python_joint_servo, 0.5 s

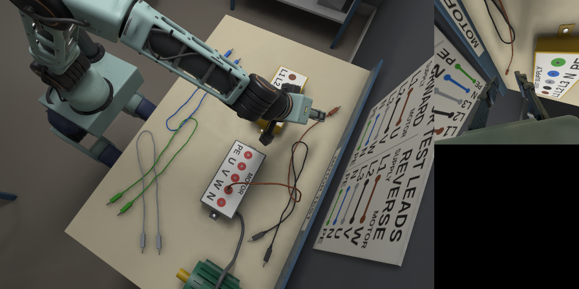R joints -3 32 8 90 46 33 58, 675 230 110, 42 53 -74, -87 2 -49, 45. Torso joints 233. Base. Camera 631 -142 700, -21 28 -94, 86 50 -5
arm.servo_j([-0.061, 0.563, 0.132, 1.574, 0.799, 0.580, 1.005])
arm.gripper.move(0.045)
torso.move(0.233)
base.move(0.000, 0.000, 0.000)

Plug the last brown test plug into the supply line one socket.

arm.servo_j([-0.152, 0.858, 0.097, 1.206, 0.919, 0.747, 1.520])
